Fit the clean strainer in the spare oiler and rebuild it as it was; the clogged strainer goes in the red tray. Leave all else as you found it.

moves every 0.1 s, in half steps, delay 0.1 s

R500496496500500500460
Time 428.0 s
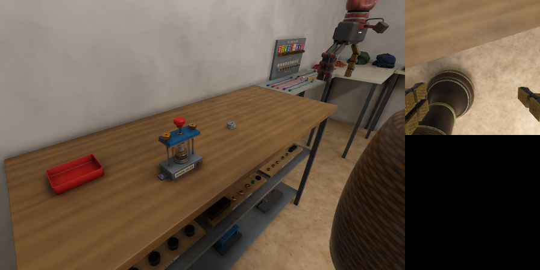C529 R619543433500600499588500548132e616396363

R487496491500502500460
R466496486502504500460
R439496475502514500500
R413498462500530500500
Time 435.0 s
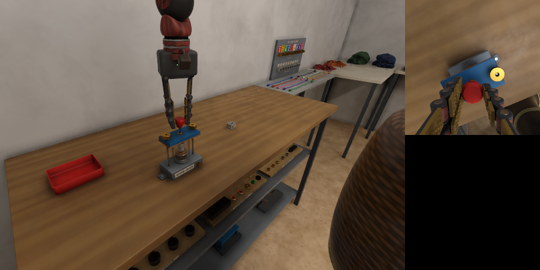C529 R483560379499600500589501546031e546412344

R502496498502382500500
R502496498502382500500
R502496498504380500500
R502496498504380500500
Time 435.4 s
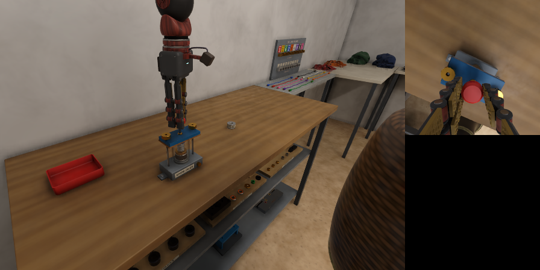C529 R483560379500600499520501598031e546413344

R502496498504380500500
R502496498504380502500
R502496498502380502500
R502496498502382502500
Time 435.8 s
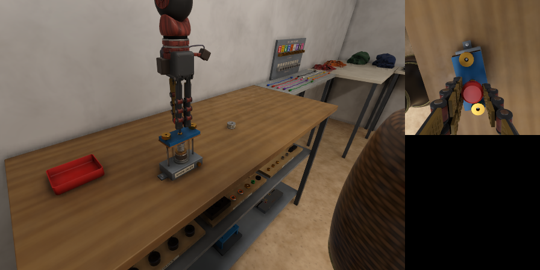C529 R483560379500600499436501576031e546413344

R502496498502382502500
R502496498502380502500
R502496498502380502500
R504496498502380502500
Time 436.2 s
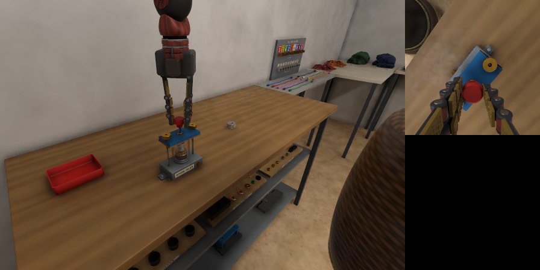C529 R483560379501600500400501497031e546413344

R504496498500384502512
R502496498500420502500
R502496498500468502500
hold
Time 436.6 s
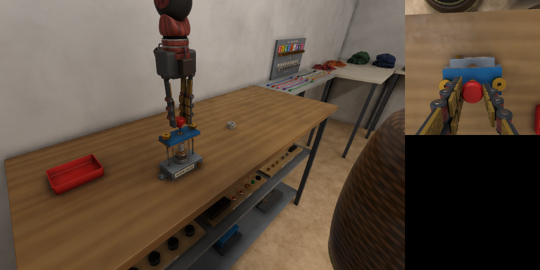C529 R483560379500600500431501428031e546413344

hold
R504498500
R504498502500504500500
R504496500500540500500
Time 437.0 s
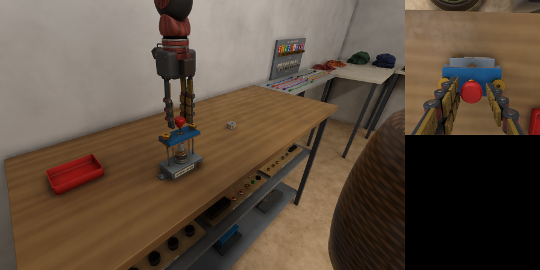C529 R483560379500600500433500426044e546413344

R502496500500588502500
R504496498500614502500
R504496500500618500500
R502496500500618500500
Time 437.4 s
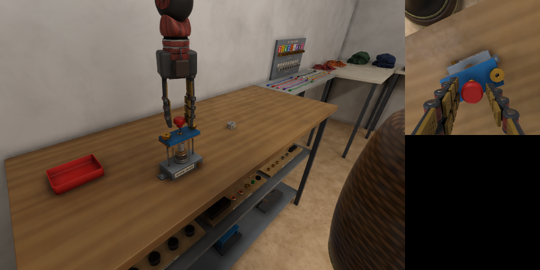C529 R483560379500600500404500472043e546413344

R502496500500620502500
R504496498500620502500
R504496500498618502500
R504496500498618500500
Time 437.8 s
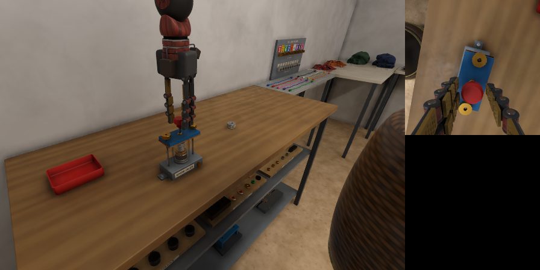C529 R483560379500600501418499557043e546413344

R502496500498620500500
R502496498500620500500
R504496498500620500500
R504496500500618502500
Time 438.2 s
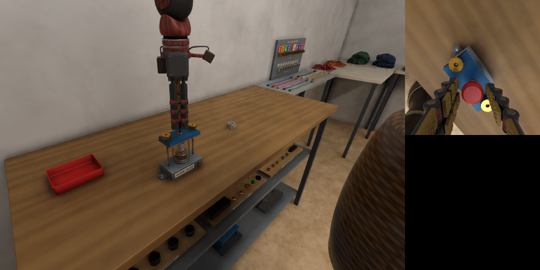C529 R483560379500600500505500600043e546413344

R504496500500618502500
R504496500498620500500
R502496500498620500500
R502498500500618502500
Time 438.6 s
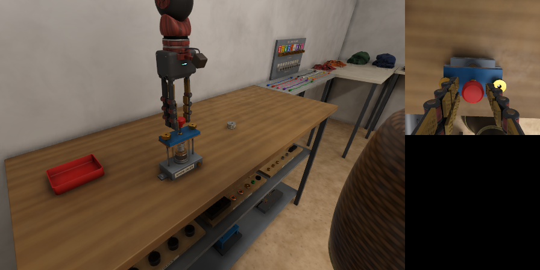C529 R483560379500600500574500567043e546413344

R504498498500618502500
R504496498500620500500
R504494500498616500500
R502496500500578502500
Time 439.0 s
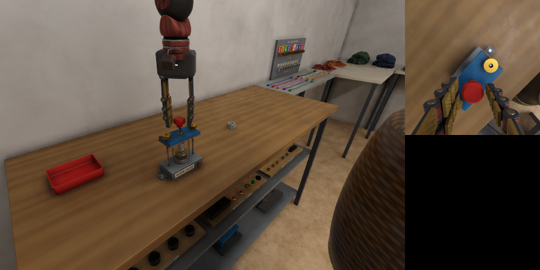C529 R483560379500600501599500484044e546413344

R504496500500532502500
R504496498
hold
R502498498500498500477
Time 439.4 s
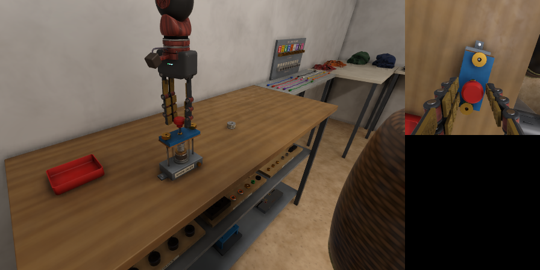C529 R483560379499600500587501450043e546413344

hold
R504496500
hold
hold
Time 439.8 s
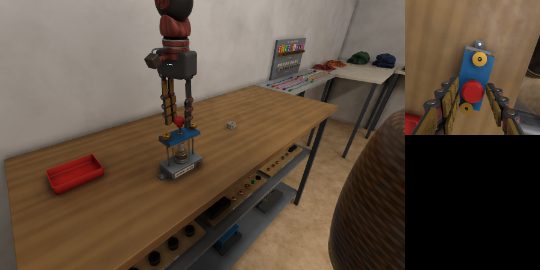C529 R483560379500600500587500451044e546413344

hold
hold
hold
hold
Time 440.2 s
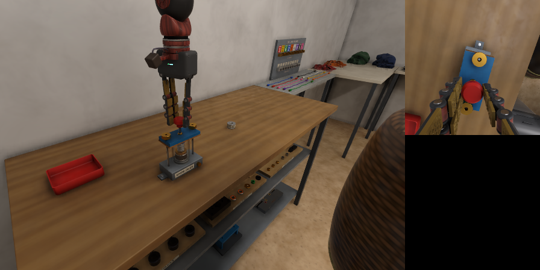C529 R483560379500600500587500451032e546413344

hold
R502496500500498500500
R502496500500460500500
R502496500500412500500
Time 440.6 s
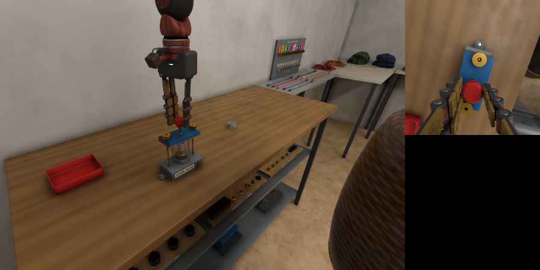C529 R483560379500600500587500451031e546413344

R502496500500388500500
R502496498502382500500
R502496498502380500500
R502496498502380498500
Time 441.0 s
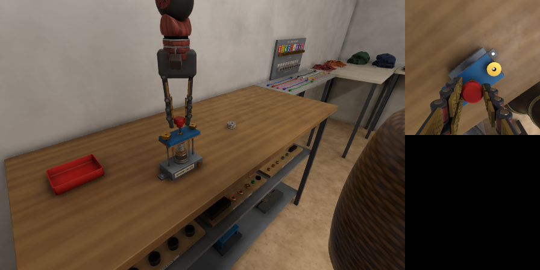C529 R483560379500600500597500525031e546413344

R502496498502380498500
R502496498502380500500
R502496498502380500500
R502496498502382500500
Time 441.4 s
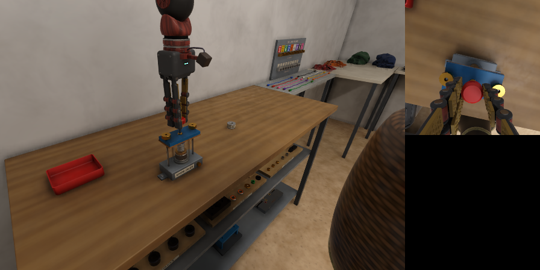C529 R483560379499600499541501591031e546413344

R502496498502382500500
R502496498502380500500
R502496498502380500500
R502496498502380502500
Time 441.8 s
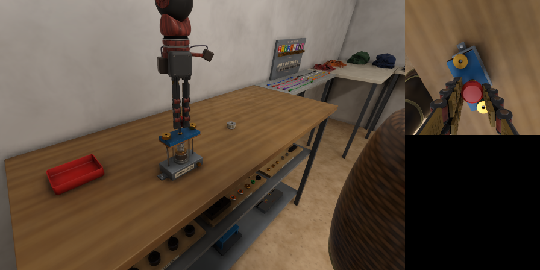C529 R483560379500600499454501589031e546413344

R502496498502380502500
R502496498502380502500
R502496498502382502500
R504496498502382502500
